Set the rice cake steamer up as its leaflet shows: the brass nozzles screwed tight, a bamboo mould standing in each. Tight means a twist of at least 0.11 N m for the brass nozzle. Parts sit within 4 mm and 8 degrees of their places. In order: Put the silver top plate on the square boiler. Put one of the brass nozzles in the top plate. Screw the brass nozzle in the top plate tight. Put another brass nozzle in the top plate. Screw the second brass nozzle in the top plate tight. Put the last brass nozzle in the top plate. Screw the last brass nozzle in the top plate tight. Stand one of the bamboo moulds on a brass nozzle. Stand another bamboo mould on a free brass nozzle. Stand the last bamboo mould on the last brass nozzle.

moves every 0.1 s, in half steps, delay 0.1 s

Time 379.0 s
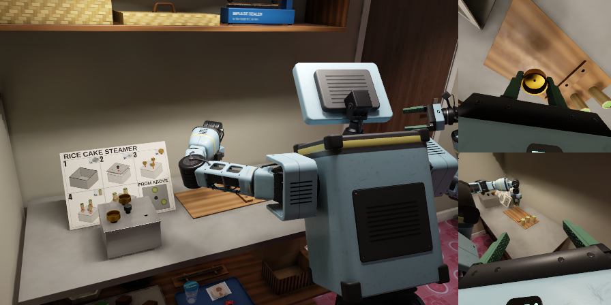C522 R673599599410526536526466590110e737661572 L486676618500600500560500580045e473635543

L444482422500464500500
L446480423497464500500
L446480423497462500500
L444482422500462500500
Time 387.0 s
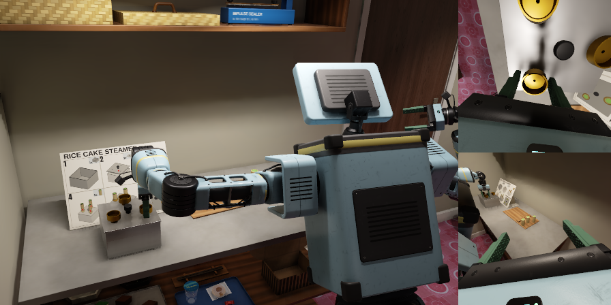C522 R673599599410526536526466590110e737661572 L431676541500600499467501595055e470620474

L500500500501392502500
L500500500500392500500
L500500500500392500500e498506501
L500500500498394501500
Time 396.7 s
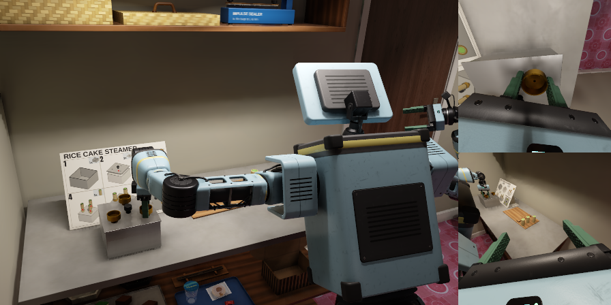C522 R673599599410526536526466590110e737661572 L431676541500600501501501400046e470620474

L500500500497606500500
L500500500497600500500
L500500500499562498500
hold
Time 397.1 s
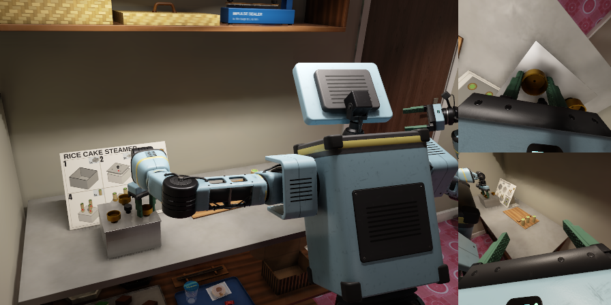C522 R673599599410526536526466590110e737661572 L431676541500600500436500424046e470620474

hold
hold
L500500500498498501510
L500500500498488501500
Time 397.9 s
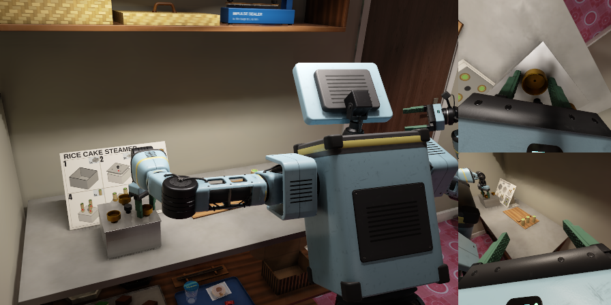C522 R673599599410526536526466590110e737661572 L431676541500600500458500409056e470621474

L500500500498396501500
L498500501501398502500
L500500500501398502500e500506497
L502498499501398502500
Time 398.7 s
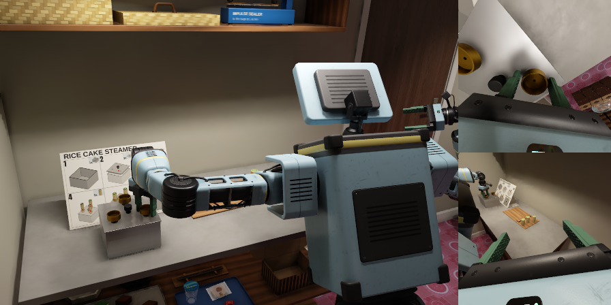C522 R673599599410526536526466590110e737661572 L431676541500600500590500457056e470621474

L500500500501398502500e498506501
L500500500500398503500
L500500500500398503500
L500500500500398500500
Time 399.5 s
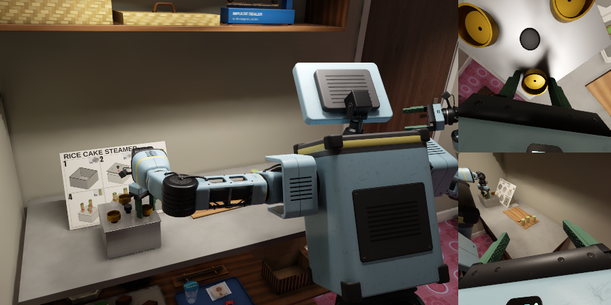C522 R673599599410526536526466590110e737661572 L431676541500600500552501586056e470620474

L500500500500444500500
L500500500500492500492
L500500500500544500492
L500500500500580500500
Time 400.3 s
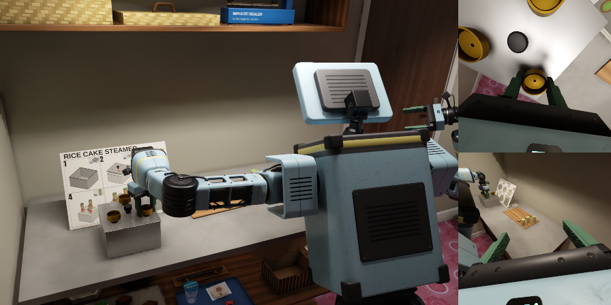C522 R673599599410526536526466590110e737661572 L431676541500600500578500563046e470620474

L500500500500596500500
L500500500499598498500
L501500502499598498500e500504500
L501500502499596498500
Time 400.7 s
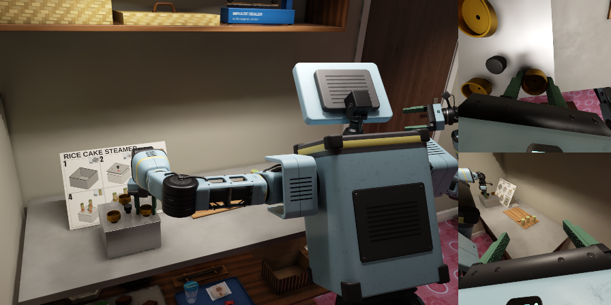C522 R673599599410526536526466590110e737661572 L431676541499600499600500494046e470620474

L501500502500598497500
L500500500500598497500
L500500500499598498500
L500500500499596498500e498508501
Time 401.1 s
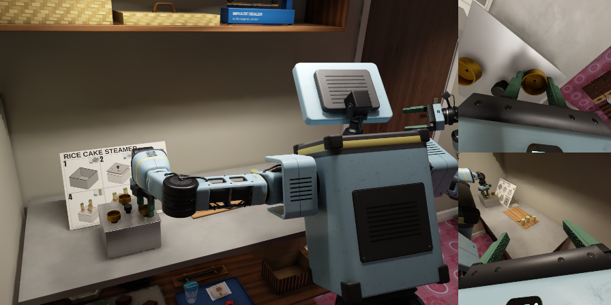C522 R673599599410526536526466590110e737661572 L431677541499600500569501428046e470620474

L500500500499590498500
L500500500499582498500
L502500499499568498500
L501500502499558498500
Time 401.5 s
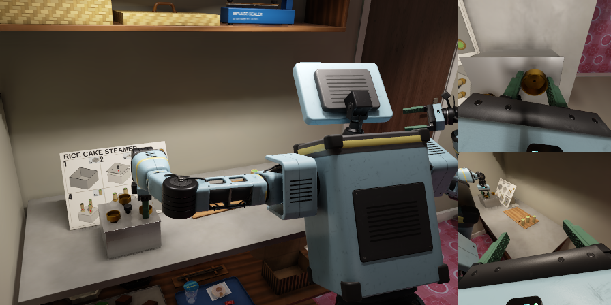C522 R673599599410526536526466590110e737661572 L431677541500600500512500401046e470621474

L501500502499546498500
L501500502500534500500
L500500500498520501500
hold
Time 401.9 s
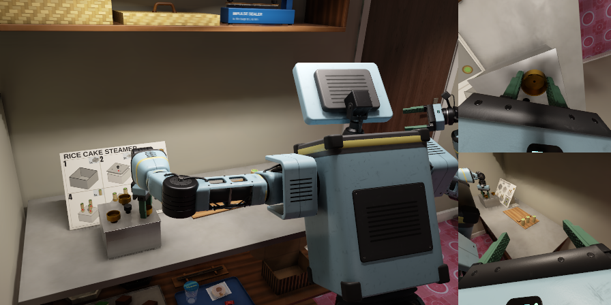C522 R673599599410526536526466590110e737661572 L431677541500600500482500402046e470620474

hold
L500500503500502500513
hold
L500500500
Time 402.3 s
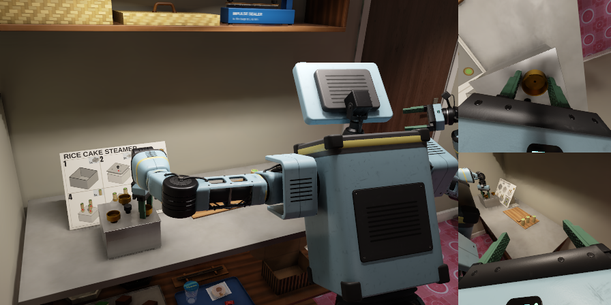C522 R673599599410526536526466590110e737661572 L431677541500600500480500402058e470620474

hold
L499494498
L500470500
L505446504499496498494
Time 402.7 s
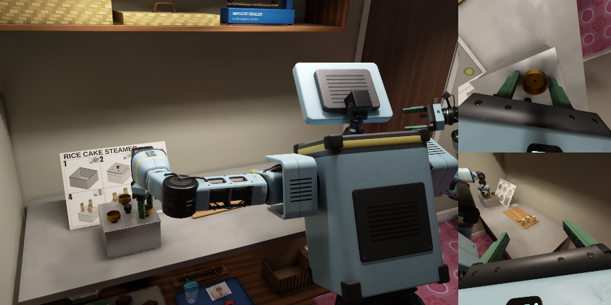C522 R673599599410526536526466590110e737661572 L431675541500600500480500402059e470620474

L533440518499486491500
L561450538498476487500
L580470551498472484500
L589488557500470483500
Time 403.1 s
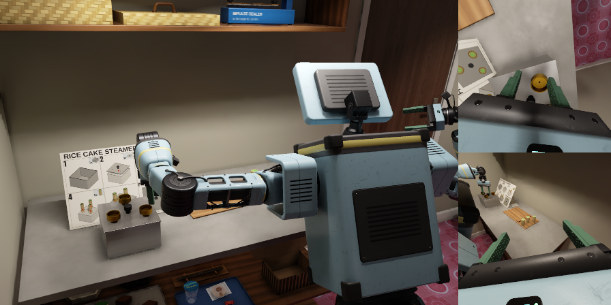C522 R673599599410526536526466590110e737661572 L438664545505600500490500401053e469621477

L591500558500470483500
L591506558500470483500
L590508561503470483500
L589510559504470482500
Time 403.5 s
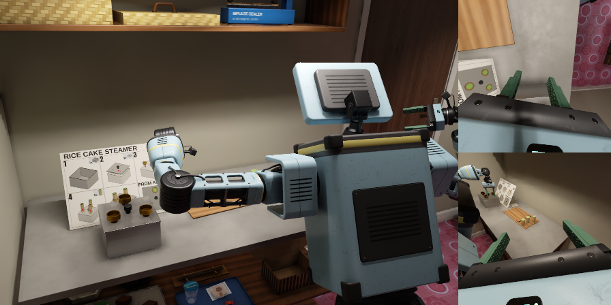C522 R673599599410526536526466590110e737661572 L460664560519598503515500401053e467622483

L592512560504470482500
L590510561506470484500
L587510561508470484500
L587510561508470484500
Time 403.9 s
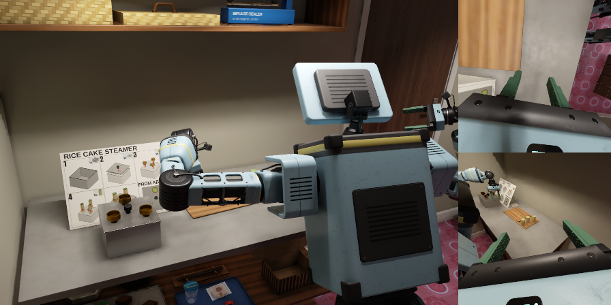C522 R673599599410526536526466590110e737661572 L478665571528595510535500406053e465624489

L587508561508470484500
L587508563510470486500
L587510563511470487500e493510539
L587510563512470486500e496506540
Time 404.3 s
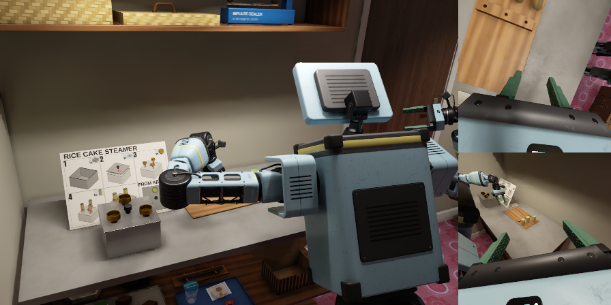C522 R673599599410526536526466590110e737661572 L500668587536590525557500418053e464627497

L586506562514470488500e499514547
L586508562514470488500e500518552
L584510563514470488500e503520559
L582512564515470490500e507522569
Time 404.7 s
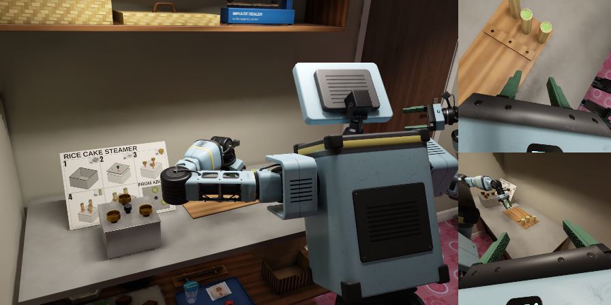C522 R673599599410526536526466590110e737661572 L517669598536585539573500431053e463630508

L582514564515470490500e513528577
L581516565516470491500e519532585
L577524563514470492500
L567530560515470494500
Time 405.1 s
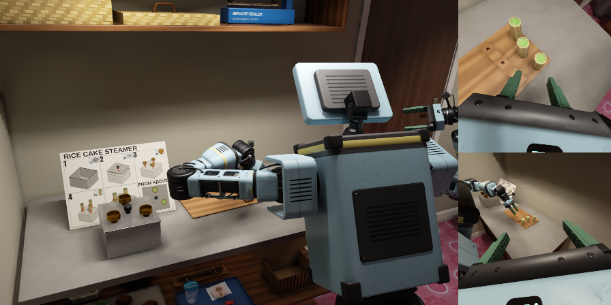C522 R673599599410526536526466590110e737661572 L537673614531576557588500452053e466636525

L546534548512478496500
L525536531509486499500
L508524514
hold
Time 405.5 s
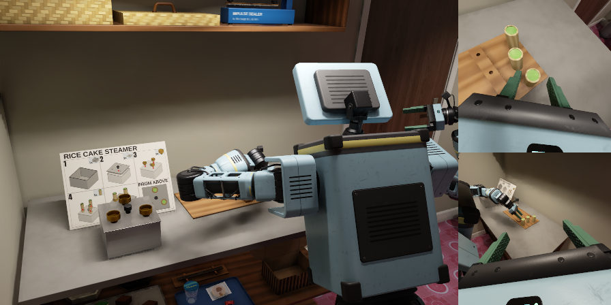C522 R673599599410526536526466590110e737661572 L546680623525571566594500465053e472645538

hold
L498502501500500500500
L498504501
L500520507
L503536515
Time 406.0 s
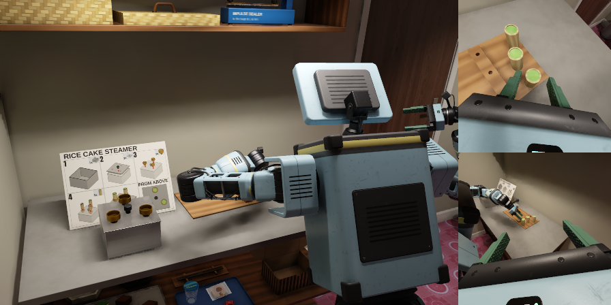C522 R673599599410526536526466590110e737661572 L546681623525571566594500465053e472646539

L504544519
L505540521
L506536518499500498500e511512512
L506528515
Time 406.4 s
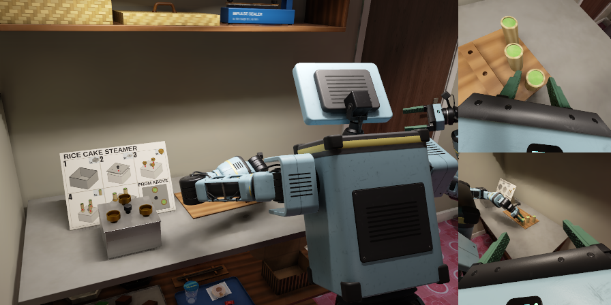C522 R673599599410526536526466590110e737661572 L547689627525571566594500465053e475651540

L504514509
L501506502
hold
L499500498500500500460
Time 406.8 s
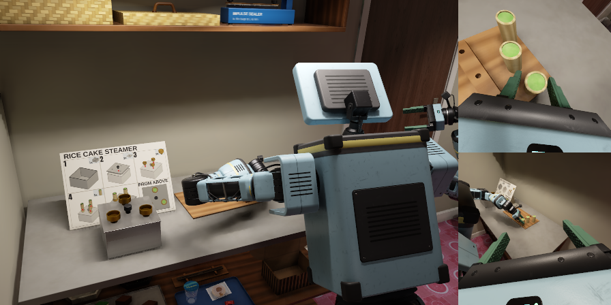C522 R673599599410526536526466590110e737661572 L548693629525571566594500465053e476652542

L500500500500500500460
L500500500500500500460
L500500500500500500463
hold
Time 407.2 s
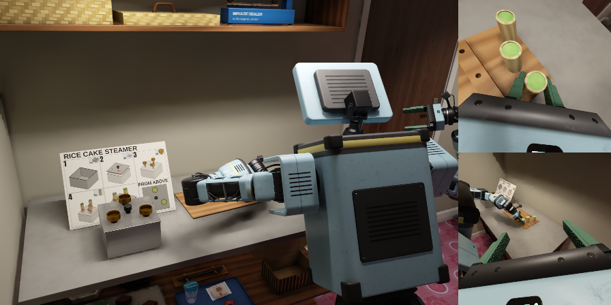C522 R673599599410526536526466590110e737661572 L548693629525571566594500465036e476652542

hold
L494468499500494500500
L484436499500488500500
L459422495500478500500
L431424490500470500500e477458477
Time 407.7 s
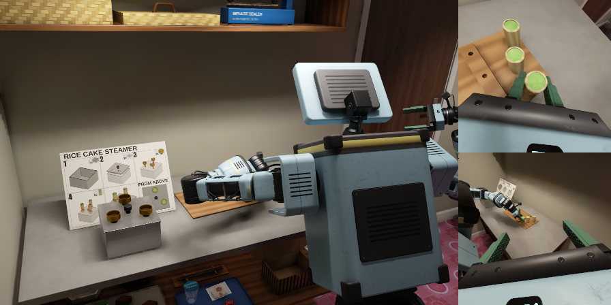C522 R673599599410526536526466590110e737661572 L546686629522571567595500469036e475650542

L412432487500466500500e473456465
L404442485500466500500e474464457
L400450483501466502500e475466451
L397456483501466502500
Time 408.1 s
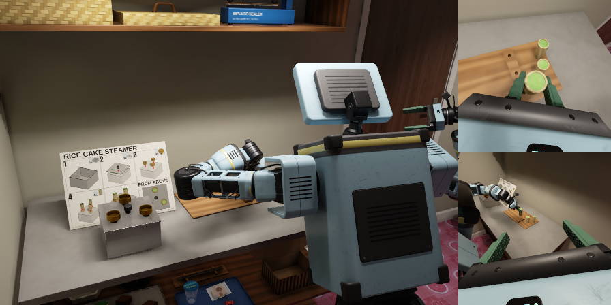C522 R673599599410526536526466590110e737661572 L528671626505571571600499493036e470641534

L394458482500466500500
L396464481498466501500
L393466478498466501500
L394468472500466500500
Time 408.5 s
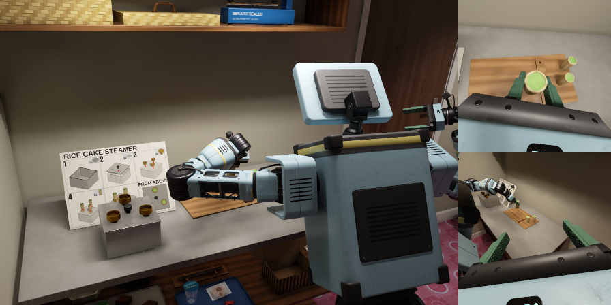C522 R673599599410526536526466590110e737661572 L505662622487571569598500519036e466635524

L397470465500466500500
L398474457500466500500e492476444
L400478446501466502500e495474437
L404482438500466503500
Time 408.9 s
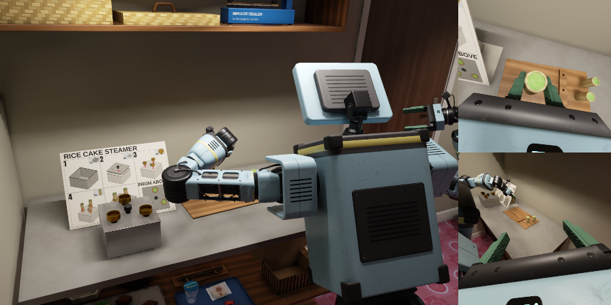C522 R673599599410526536526466590110e737661572 L482656614470571564590499544036e464631512

L410484432498466501500
L413488427500466500500
L418490423500466500500
L422492418500466500500
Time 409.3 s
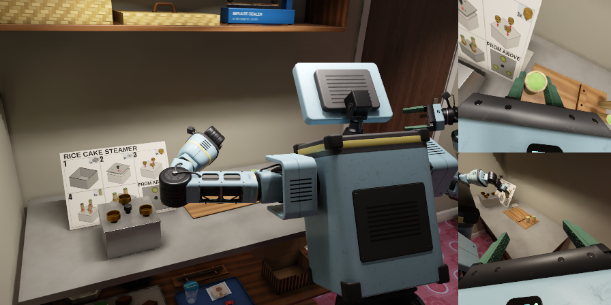C522 R673599599410526536526466590110e737661572 L462652599454571554576500565036e464626497

L426494413498466501500
L429496411498466501500
L432500408500466500500e519484437
L436502406500466500500e522488441
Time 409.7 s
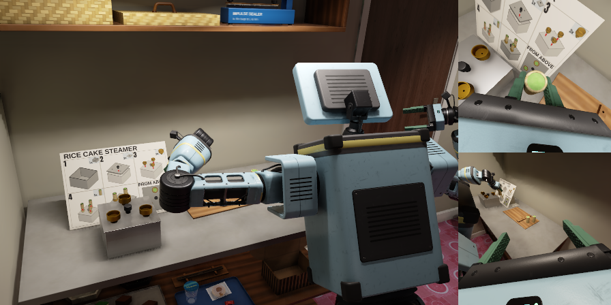C522 R673599599410526536526466590110e737661572 L445651580442571540556500583036e467622483

L438502402500466500500
L439502401500466500500
L444506400498466501500
L448506399498466501500
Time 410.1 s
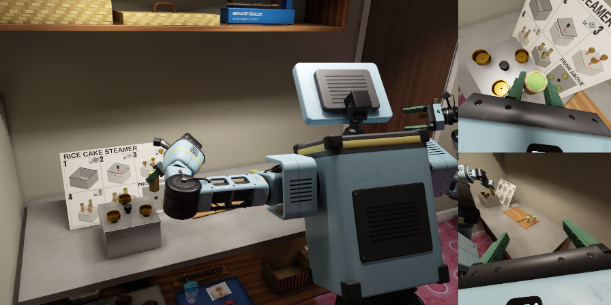C522 R673599599410526536526466590110e737661572 L431652559434571524533500594036e472618469

L451506400500466500500e528488456
L453508403500468500500e525496463
L462506419500476500500
L474504443500484500500
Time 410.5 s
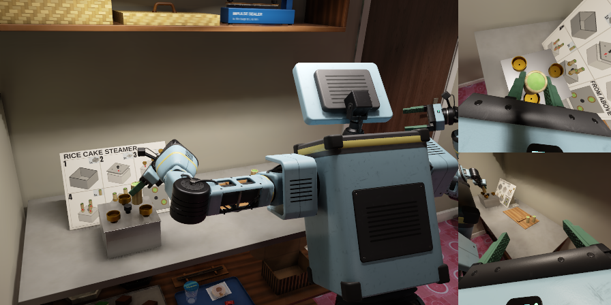C522 R673599599410526536526466590110e737661572 L420654537430571506508500600036e478616459

L486502470
L497500492
hold
hold
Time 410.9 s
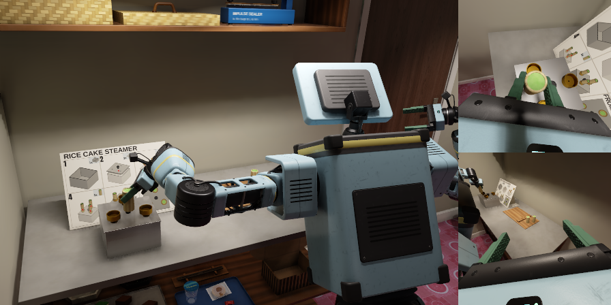C522 R673599599410526536526466590110e737661572 L416654529429571501501500600036e481615456

L477500502
L452502502
L443506503
L445508502498500501500
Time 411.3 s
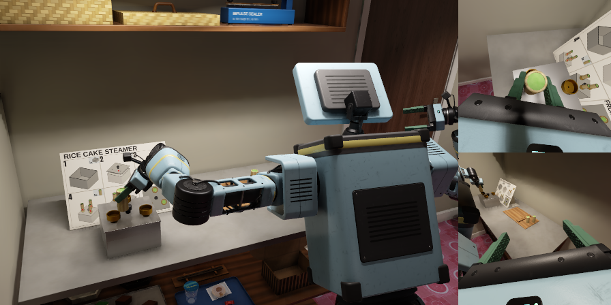C522 R673599599410526536526466590110e737661572 L410655529430571501501500600036e480615458

L461514501
L481522501
L493524500
L498522501
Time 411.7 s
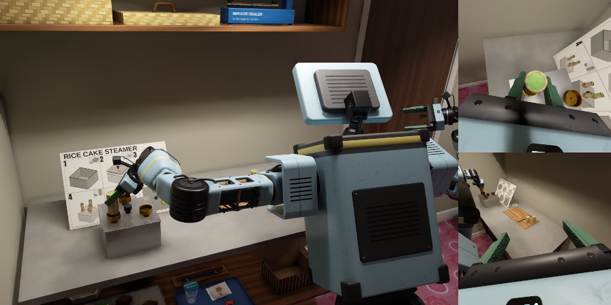C522 R673599599410526536526466590110e737661572 L402658530429571500501501600036e477615461

L500520500
L500518500
L500510500
hold
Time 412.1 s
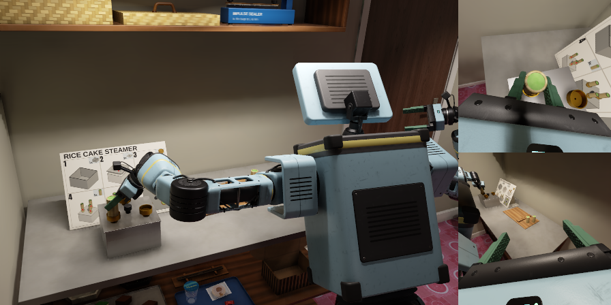C522 R673599599410526536526466590110e737661572 L402663530429571500501501600036e477616461

hold
L500500500500500500517
hold
hold
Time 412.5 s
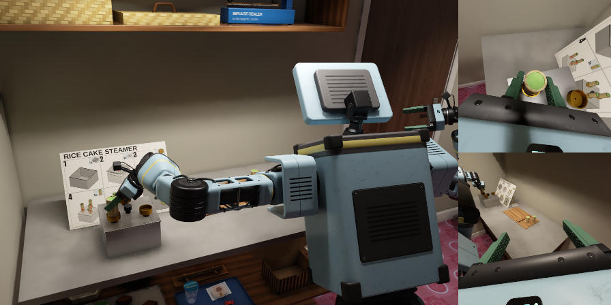C522 R673599599410526536526466590110e737661572 L402663530429571500501500600050e477616461

hold
L503484500
L508454501500502500500e504504492
L516428506500510500500
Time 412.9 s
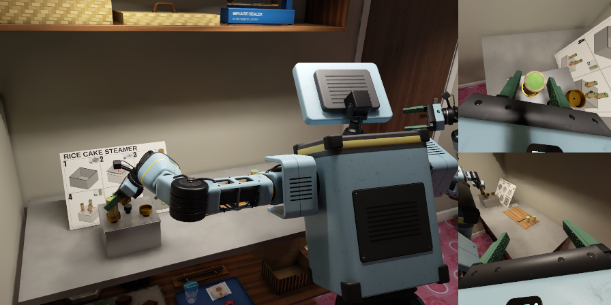C522 R673599599410526536526466590110e737661572 L403660530429571500501501600053e477615461

L523412515500520500500
L534410530500524500500
L545418546500526500500
L554432562500528500500e489508515
